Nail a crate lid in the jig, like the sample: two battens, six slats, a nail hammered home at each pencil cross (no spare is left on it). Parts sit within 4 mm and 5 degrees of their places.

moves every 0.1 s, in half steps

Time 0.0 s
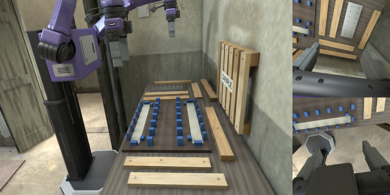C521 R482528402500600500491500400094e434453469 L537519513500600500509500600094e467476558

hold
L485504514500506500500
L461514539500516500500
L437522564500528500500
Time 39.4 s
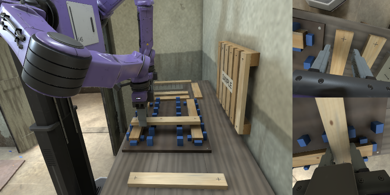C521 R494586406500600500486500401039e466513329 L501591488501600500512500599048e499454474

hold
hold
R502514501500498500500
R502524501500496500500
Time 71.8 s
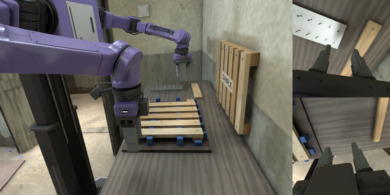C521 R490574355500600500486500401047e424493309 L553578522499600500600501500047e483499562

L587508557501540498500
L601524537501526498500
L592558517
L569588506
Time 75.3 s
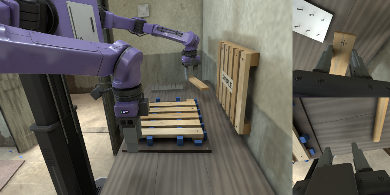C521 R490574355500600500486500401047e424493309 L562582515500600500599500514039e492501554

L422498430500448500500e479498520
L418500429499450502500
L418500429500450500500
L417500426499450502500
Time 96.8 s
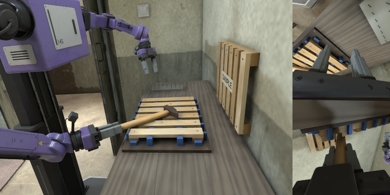C521 R472584397590500543458516589025e388526324 L506563501517595474585500553047e443490576

hold
R501500498
hold
hold
hold
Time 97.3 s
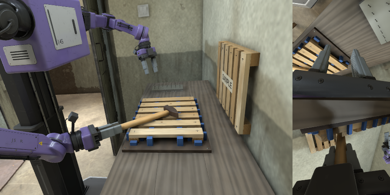C521 R472584397590500543457515589025e388525324 L506563501517595474585500553047e443490576

R499494502485502494500
R499488504470502487500
R498482506459502482500
R497480508454502478500
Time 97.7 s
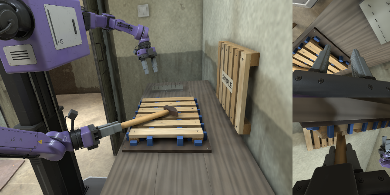C521 R472582397590500543459528587025e387525324 L506563501517595474585500553047e443490576

R497480508453502477500e488496499
R496482509454500476500e489498502
R496482509454500476500
R495484511454500476500
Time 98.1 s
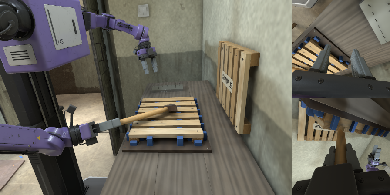C521 R472579399590501543464553576025e386524324 L506563501517595474585500553047e443490576

R494484513454500476500
R493484514454500476500
R492486516454500476500
R492486516454500476500
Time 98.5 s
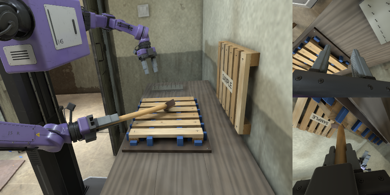C521 R471577401591501543471575560025e385523324 L506563501517595474585500553047e443490576

R492488516454500476500
R492488516454500476500
R490490518454500476500
R490490518454500476500
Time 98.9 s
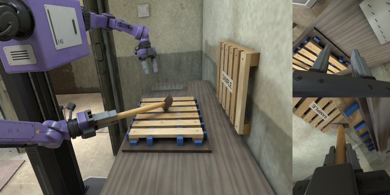C521 R469576404591501542481591538025e384524324 L506563501517595474585500553047e443490576

R491492520455500474500
R491494520455500474500
R491496520455500474500e487514513
R491496520455498474500e487512513
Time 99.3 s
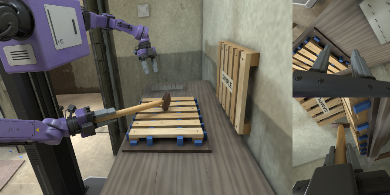C521 R468575407591501542493599513025e383525325 L506563500517595474585500553047e443490576

R492498519455498474500
R490494518458498473500
R494470513470500480500
R497440508
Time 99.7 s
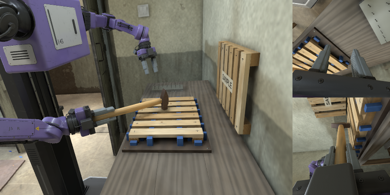C521 R467575409590501543504599489025e381526327 L506563501517595474585500553047e443490576

R498416503e514458469
R499408502501500491500
R500428500
hold
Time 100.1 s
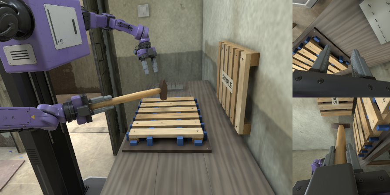C521 R466562410590501543506599486025e383519322 L506563501517595474585500553047e443490576

hold
hold
hold
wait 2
L495500497496500502500
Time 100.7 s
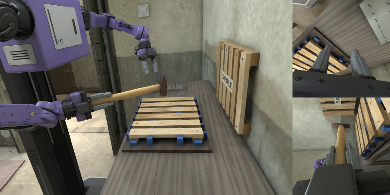C521 R466560410590500543506599486025e384518321 L506563500517595474585500553047e443490576

L491498489492498504500
L484498482486496510500
L479496471478494514500
L473492462469492520500
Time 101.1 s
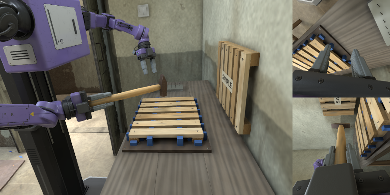C521 R466560410590500543506599486025e384518321 L504563497512593467583509555047e442490576

L471484454460488523500
L471476446453484526500
L476464443448478527500
R499496502 L485454441442472528500
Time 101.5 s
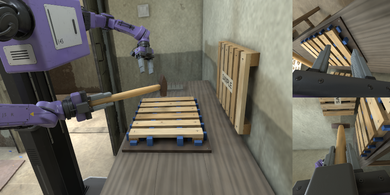C521 R466560410590500543506599486025e384518321 L499559489504583445575534557047e440489576

L499442441438464530500
L514432447434458530500
L535424459431450530500
L556420475431440530500
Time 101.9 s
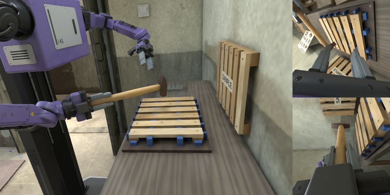C521 R466560410590500543506599486025e383518321 L502549481507560420554565554047e438489577

L577422497433430531500
L596430522437422532500
Re501506503 L609444550442414535500e475490505
L616462579448408537500e476490503
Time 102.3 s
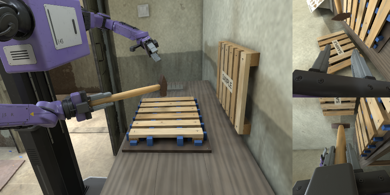C521 R466560410590500543506599486025e383518322 L516538484535535413519589543047e434489578

L614486607456406543500e475488505
L605512627463404547500e474490502
L589536643468404553500e473490504
Re499506504 L564560650471408560500e476488503
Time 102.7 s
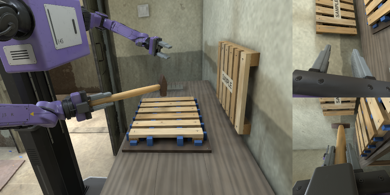C521 R466560410590500543506599486025e384518322 L533539503567532433477595522047e430487578

L537578651475412565500
L509590647476418571500e476486500
L482594633476426574500e478486500
L460596616475434575500e477486501
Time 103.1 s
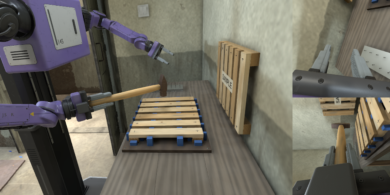C521 R466560410590500543506599486025e383518321 L535553526575553460440579491047e427485578

L441592593474444574500e477488501
L429582572472452570500e481488499
L422570551469460566500
L420558532467466562500
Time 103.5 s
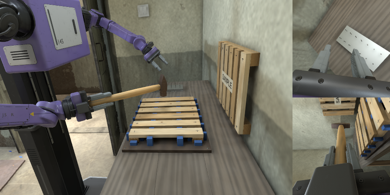C521 R466560410590500543506599486025e383519321 L524567537560573468421549463047e424483578

L423542518466470557500
L429530505468476551500
L437520496469480542500e491490499
L447512493471484536500e493488500
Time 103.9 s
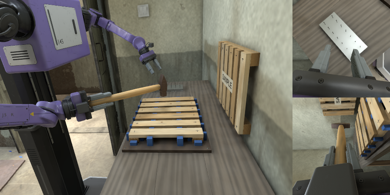C521 R466560410590500543506599486025e383519321 L513571539544581462418518446047e421482578

L458506491475486529500
L468500490480490523500
L477500491484494516500
L485498494490496510500
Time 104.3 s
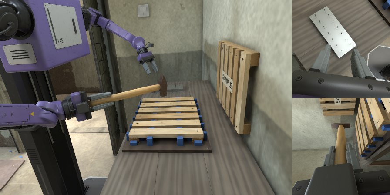C521 R466560410590500543506599486025e383518322 L508572537536582455420502440047e420481578

hold
hold
hold
L500504500500500500466
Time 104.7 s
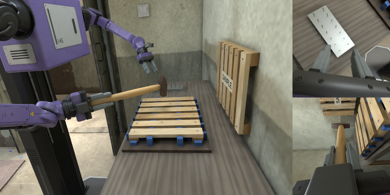C521 R466560410590500543506599486025e383518322 L507572537535582454420500439047e420481578

L500528500
L500556500
L498580499
L499586502
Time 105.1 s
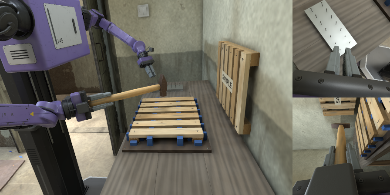C521 R466560410590500543506599486025e383518322 L508580537535582454420500439013e423483579

L499566502
hold
hold
hold
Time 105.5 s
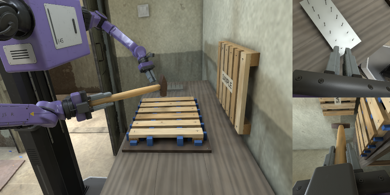C521 R466560410590500543506599486025e383518322 L508587537535582454420500439013e428486578

L498500499
hold
hold
L485500519
L475498534
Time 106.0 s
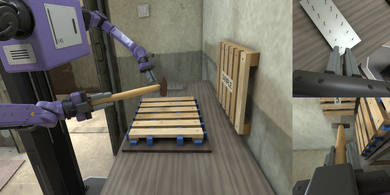C521 R466560410590500543506599486025e383518322 L507587538535582454420500439013e427486578

R500496500 L474498535
L483498522
hold
hold
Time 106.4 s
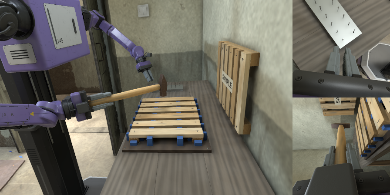C521 R466560410590500543506599486025e383518322 L504587542535582454420500439013e424485579

hold
hold
hold
L516518477505500503500
L529536454510500507500
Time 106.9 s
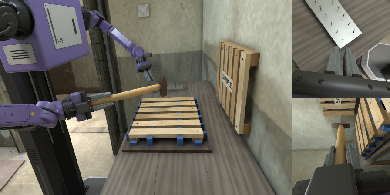C521 R466560410590500543506599486025e383518322 L504587541535582454421500439013e425485579

L530540453
L520532470
hold
L500508500502500501500
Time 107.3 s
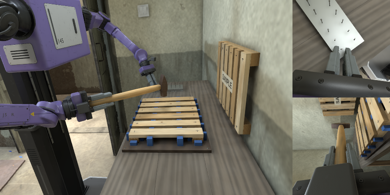C521 R467560410590500543506599486025e383518322 L508593535532585458420500439013e432488578

L497502501
hold
hold
L501500498500500500495
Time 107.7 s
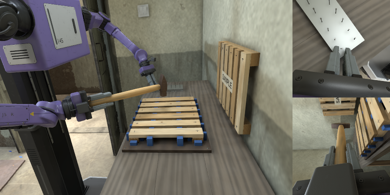C521 R466560410590500543506599486025e383518322 L508593536532585458420500440013e432488578

hold
L498500499500500500497
hold
hold
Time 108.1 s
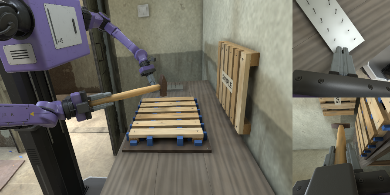C521 R466560410590500543506599486025e383518322 L508593535532585458420500440002e433488578

hold
R475492466e518460474 L500492500488500492497
R451490430502502494500 L500486500479500485500
R431488399501504496500 L502478501480500484500e483494503
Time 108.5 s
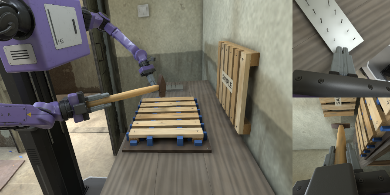C521 R464560406591500542507599486025e385514319 L508592535534582454420499440002e431489578

R424486388 L503474499486500488504
R421486385502504497500 L505480496490500490500
R421486385 L508490491490500490500
R421486385 L508500491491500492500
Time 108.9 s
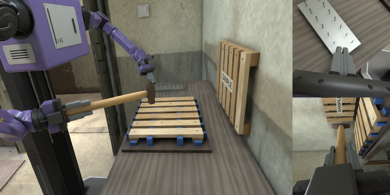C521 R451559388592500540506599486025e391495313 L508589535539576448420500440002e430488578

R422490387501502496500e544420489 L506508495
R428506396501502496500 L501522498497500498500e513514499
R438524409 L500532500e521514497
R457526439500502500500 L499530502
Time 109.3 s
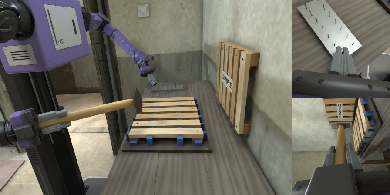C521 R440559371592499539507599486025e396485312 L509591534541573446420500440003e431490578

L499518502502500501504
L500470500
R500498500 L500428490502500501490
L493412457500502500500
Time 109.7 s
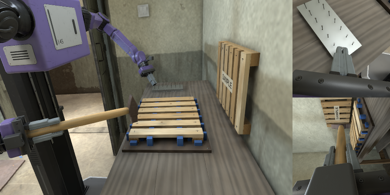C521 R437562367592502539504599485025e396485312 L509589534541574446420500440001e430488578

L481426417502504501500
L473456380502506501500
L473480363502508501500
L473492358500508500500
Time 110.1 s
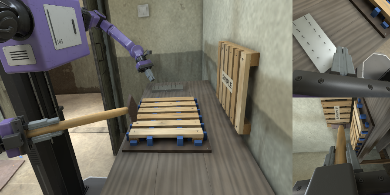C521 R437562367592502539504599485025e396484312 L506580519539575446419500442001e427485578

L474498361500508500500
L472496360499508502500
L470496356500508500500
L472496353500506500500
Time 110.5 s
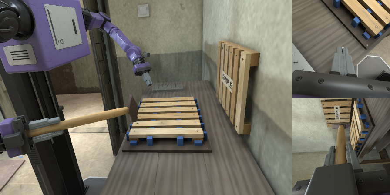C521 R437561367592502539504599485025e396484312 L501580497535575444416500446001e435490577

L472498353501506498500e573564475
L474498354500506500500e574578466
L473496355500506500500e575584457
L473496355500506500500e579590445
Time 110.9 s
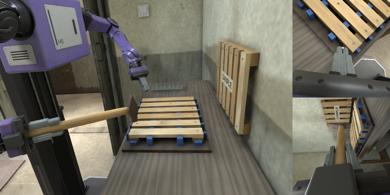C521 R437562367592502539504599485025e396484312 L497580473533576443414500450001e447501573

L471496354501508498500e582590433
L472496353503508499500e584590419
L472496353502508501500e580588407
L472496353502508501500
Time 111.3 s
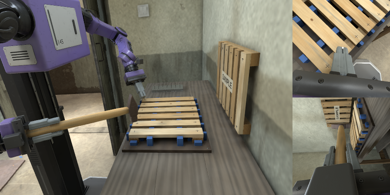C521 R437561367592502539504599485025e396484312 L493579450530576443412500453001e460515561

L469498353500508500500
L469498353500508500500
L469498353500508500500
L468498352502508501500e550550362
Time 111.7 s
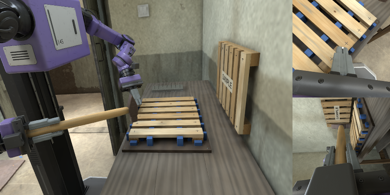C521 R437561367592502539504599485025e396484312 L488579427528576442410500457001e472526542

L469498353502508501500e541542358
L472510360502508501500e527538361
L478524369500508500500e514534369
L486526403e503524403
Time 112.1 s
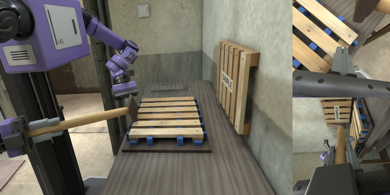C521 R437562367592502539504599485025e396484312 L484581404525577442408500461001e477532520

L492518444e498514443
hold
hold
hold
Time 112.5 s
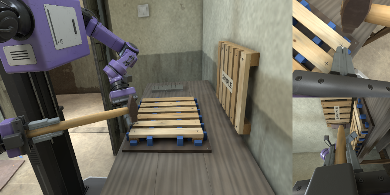C521 R437562367592502539504599485025e396484312 L483583397524577441407500462001e477534513

L499500502500500500500
L500500500
hold
L502502497506500502500
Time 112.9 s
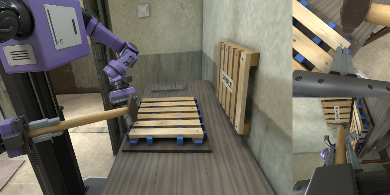C521 R437562367592502539504599485025e396484312 L483583397524577441407500462001e477534513

L507506486517500507500
L509508480525500510500
L508508481520500509500
L504508491
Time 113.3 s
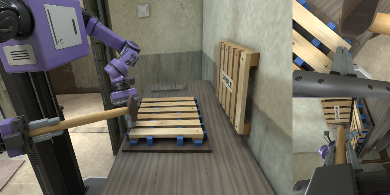C521 R437562367592502539504599485025e396484312 L484584395521583449407500462001e480531506

L501508498
L499508502
hold
hold
